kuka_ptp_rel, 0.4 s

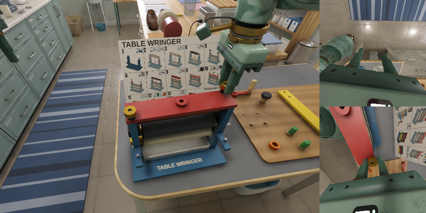R joints 127 27 -106 91 -100 105 -78, 520 -125 250, 0 0 -100, 97 26 0, 26. L joints 140 64 -117 83 -120 127 -116, 496 463 287, 0 1 -100, 100 5 0, 54. Torso joints 262. Base. Head 7 45. Camera 178 9 499, 70 8 -71, 12 -99 0

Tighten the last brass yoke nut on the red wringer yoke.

R: PTP_REL {A1 -1.51, A2 0.31, A3 2.07, A4 -0.10, A5 -2.36, A6 1.96, A7 45.02}
R: GRIP(22.5)
